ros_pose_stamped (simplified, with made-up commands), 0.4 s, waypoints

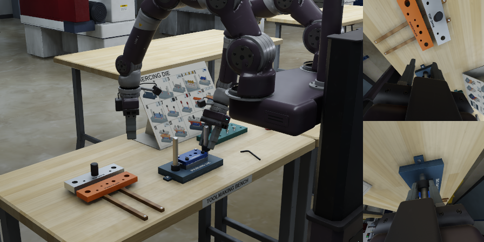R 396 -28 71, 0 46 -89, -100 1 0, 30. L 454 276 185, 1 0 -100, 80 -60 1, 42. Base. Camera -681 1221 736, 66 -68 -33, -72 -69 0
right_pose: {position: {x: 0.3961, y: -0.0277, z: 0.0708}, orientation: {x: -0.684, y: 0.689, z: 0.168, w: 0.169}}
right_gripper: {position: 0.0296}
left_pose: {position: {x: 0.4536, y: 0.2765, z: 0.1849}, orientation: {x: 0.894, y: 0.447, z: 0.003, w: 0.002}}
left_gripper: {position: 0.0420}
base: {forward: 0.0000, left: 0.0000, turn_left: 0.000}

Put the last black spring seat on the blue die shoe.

right_pose: {position: {x: 0.3959, y: -0.0279, z: 0.0426}, orientation: {x: -0.684, y: 0.690, z: 0.166, w: 0.171}}
right_gripper: {position: 0.0198}
base: {forward: 0.0000, left: 0.0001, turn_left: 0.000}
